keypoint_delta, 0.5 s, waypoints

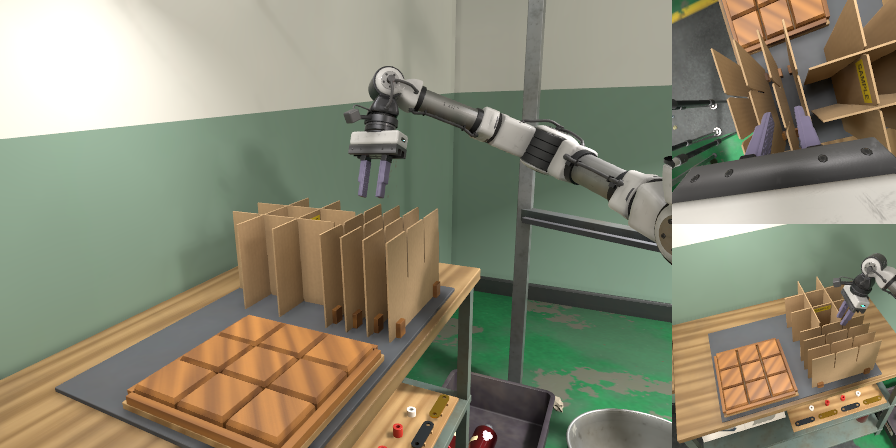R 64 207 996, -18 92 -34, -83 4 56, 30. Base. Camera 458, -1 26 96, 100 4 0

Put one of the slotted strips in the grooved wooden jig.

R483512535496497493492495487 B501500500
